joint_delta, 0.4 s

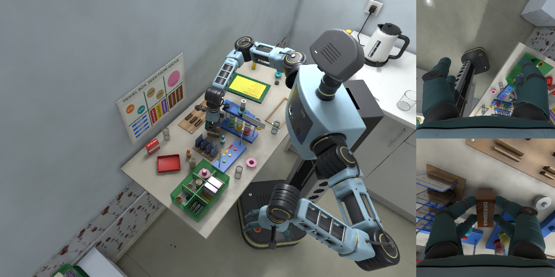R joints 68 56 -85 114 -107 82 -9, 416 -203 68, 0 0 -100, -38 -92 0, 28, tips 19 -22 131, 19 22 131, -19 21 131, -19 -22 131. L joints 115 96 -87 122 -76 115 10, 323 400 319, 0 -1 -100, 94 -34 0, 112, tips 19 66 131, 19 -66 131, -19 -66 131, -19 66 131. Torso joints 820. Base. Camera 548 645 1190, -7 -57 -82, -99 11 1

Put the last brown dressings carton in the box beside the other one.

R534506524523537548498485t500504499i500493498m500494498r500507498 B500500500
